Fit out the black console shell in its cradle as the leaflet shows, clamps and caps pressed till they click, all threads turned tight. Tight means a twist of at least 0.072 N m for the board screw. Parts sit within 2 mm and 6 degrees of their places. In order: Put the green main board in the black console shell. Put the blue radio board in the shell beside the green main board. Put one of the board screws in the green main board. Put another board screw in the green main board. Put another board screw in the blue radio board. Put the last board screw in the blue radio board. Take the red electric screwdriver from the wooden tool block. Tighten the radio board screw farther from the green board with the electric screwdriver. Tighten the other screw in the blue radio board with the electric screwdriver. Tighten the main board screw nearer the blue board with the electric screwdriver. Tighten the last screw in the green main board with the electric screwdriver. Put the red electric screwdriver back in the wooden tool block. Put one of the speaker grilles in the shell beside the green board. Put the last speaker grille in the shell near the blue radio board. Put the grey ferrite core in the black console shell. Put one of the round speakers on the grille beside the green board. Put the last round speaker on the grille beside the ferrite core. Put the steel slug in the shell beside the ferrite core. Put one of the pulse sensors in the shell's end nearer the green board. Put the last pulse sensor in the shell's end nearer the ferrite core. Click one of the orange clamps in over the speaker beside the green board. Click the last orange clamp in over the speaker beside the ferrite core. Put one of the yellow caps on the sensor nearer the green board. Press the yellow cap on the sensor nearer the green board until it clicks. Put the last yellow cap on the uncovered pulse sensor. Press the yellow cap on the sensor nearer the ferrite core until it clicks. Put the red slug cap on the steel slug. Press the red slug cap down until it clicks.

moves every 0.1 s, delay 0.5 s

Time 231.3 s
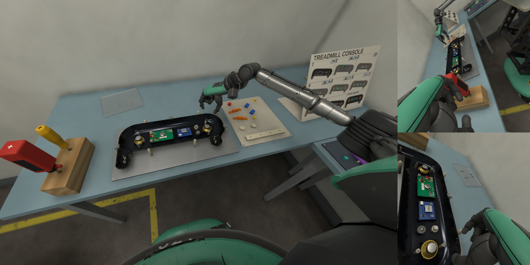C552 R519608369494600501412495546025t515519624i515575626m506544574r490541566l479539560e602562299 L373576278500600500413500451015t517475607i517432608m506457574r490459566l479461559e383517195 E485547

R520500512499518499500
R520500512500518499500
R521500512500519499500
R521500512500519499500
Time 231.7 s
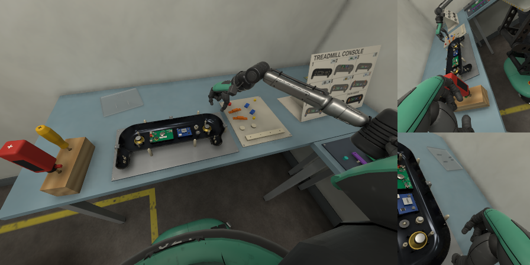C552 R528608374495600501428496569025t515519624i515575626m506544574r490541566l479539560e606559296 L373576278500600500413500451015t517475607i517432608m506457574r490459566l479461559e383517195 E485547

R520500512500519500500
R520499512499519500500
R520499513499519499500
R520500513500518499500
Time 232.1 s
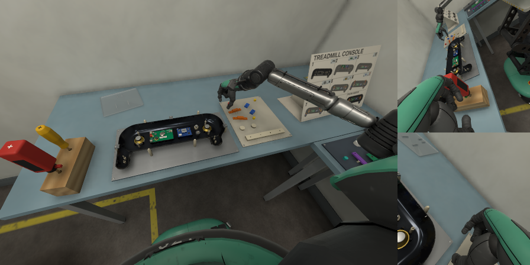C552 R537608380496600501450497587025t515519624i515575626m506544574r490541566l479539560e607558295 L373576278500600500413500451015t517475607i517432608m506457574r490459566l479461559e383517195 E485547

R521500512500518499500
R520500511499519499500
R520500512499519499500
R520500513499519499500
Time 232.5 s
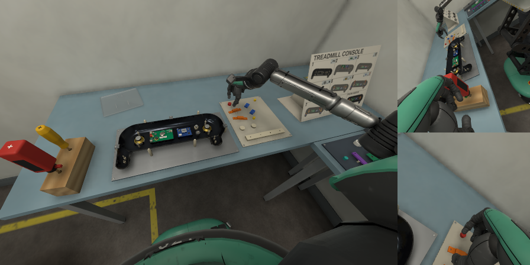C552 R547608385497600501477498597025t515519624i515575626m506544574r490541566l479539560e608559295 L373575278500600500413500451015t517475607i517432608m506457574r490459566l479461559e383517195 E485547

R520499513500519499500e492499507
R520499512500518499500e492498508
R521501512499518499500
R520505512499518499500
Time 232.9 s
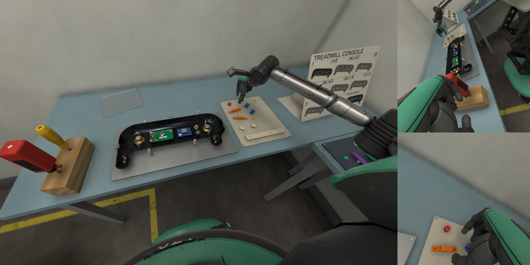C552 R556608390498600501505499600025t515519624i515575626m506544574r490541566l479539560e606559296 L373575278500600500413500451015t517475607i517432608m506457574r490459566l479461559e383517195 E485547

R518514511500517499500
R516525509500515500500
R509529505500509500500
R503526502
